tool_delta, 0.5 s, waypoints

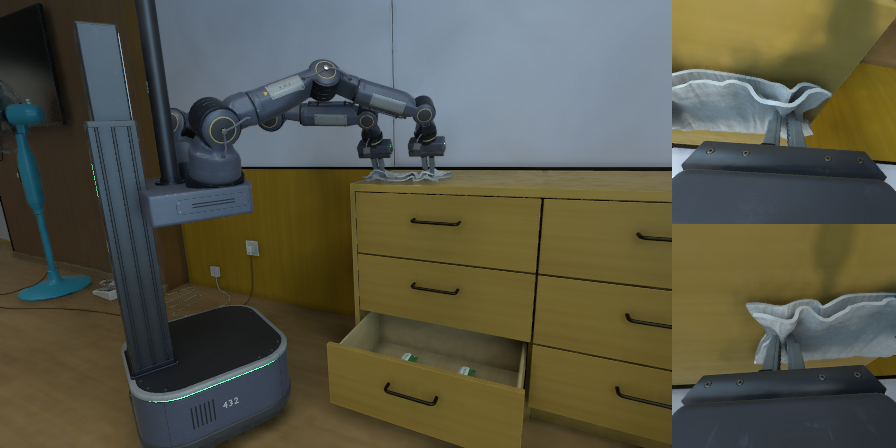R 307 153 1317, 19 88 43, -91 0 41, 9. L 149 152 1387, 21 85 47, -91 0 41, 8. Camera 921, -1 24 97, 100 5 0

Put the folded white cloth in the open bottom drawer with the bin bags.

R475499431502503501497 L476497451505506500496
